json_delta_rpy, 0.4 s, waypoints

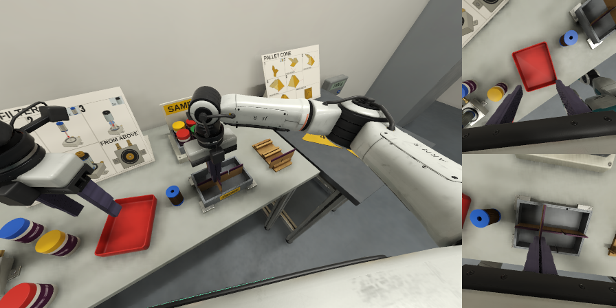R 432 -15 88, 0 0 -100, 32 -95 0, 2. L 335 260 178, 0 0 -100, -19 -98 0, 78. Base. Camera 147 -14 516, 65 -12 -75, -18 -98 0

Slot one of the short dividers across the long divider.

{"right": {"position": {"x": 0.2, "y": 0.8, "z": -4.4}, "grip": 0.00}, "left": {"position": {"x": 0.0, "y": 0.1, "z": 0.0}}}
